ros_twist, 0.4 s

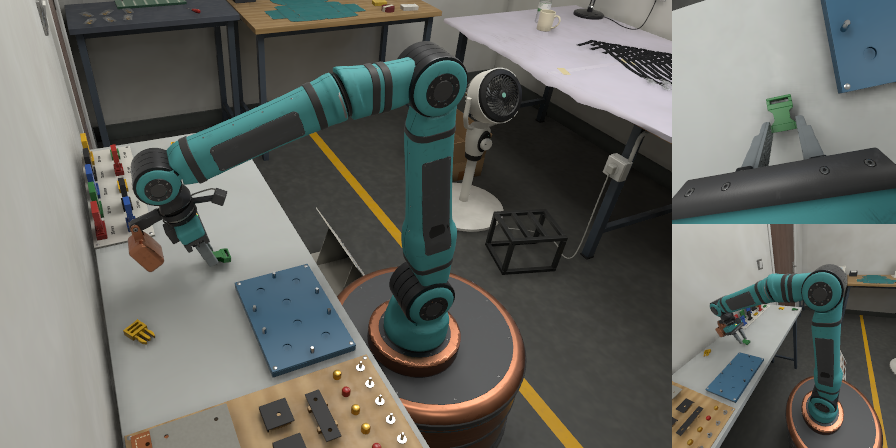R 518 -271 884, -31 13 -94, 41 91 -1, 33. Base. Camera 1007 482 1632, -61 -51 -60, -66 75 4

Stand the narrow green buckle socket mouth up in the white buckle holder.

twist: {linear: {x: -0.160, y: -0.241, z: 0.034}, angular: {x: -0.34, y: -0.61, z: 0.07}}
gripper: {position: 0.000}
cmd_vel: {linear: {x: 0.000, y: 0.000}, angular: {z: 0.000}}
